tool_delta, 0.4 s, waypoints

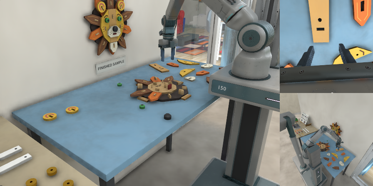R 167 399 1471, 0 100 0, 87 0 49, 62. Base. Camera 1302, 0 39 92, 100 1 0

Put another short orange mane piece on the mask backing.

R574599516500501483500 B500500500
